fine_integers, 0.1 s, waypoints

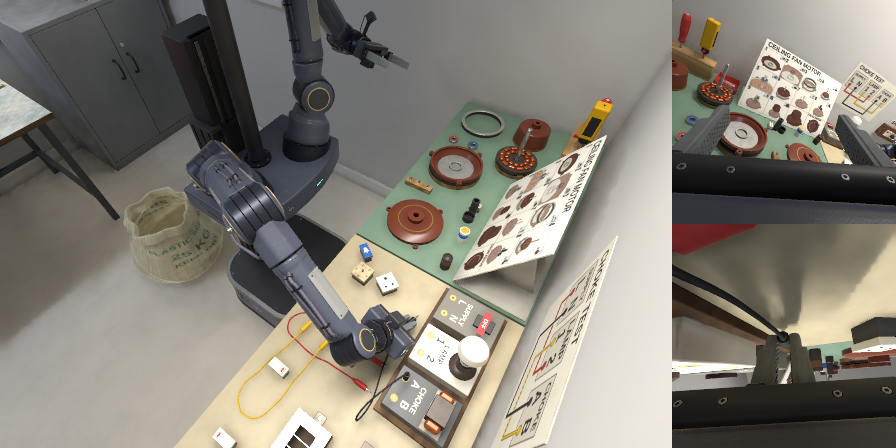R 646 -192 28, 20 74 -65, -96 27 0, 11. L 237 386 283, 99 -13 -7, -9 -90 43, 110. Base. Camera 751 -560 876, -39 47 -79, 80 60 -4
64622,-19185,2775,-14359,18830,6634,1089,23735,38647,28252,20267,3258,18317,11000,0,0,0

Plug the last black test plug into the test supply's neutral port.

64445,-19155,4706,-14316,18807,6692,0,23716,38695,28237,20254,3254,18329,11000,-1,23,0
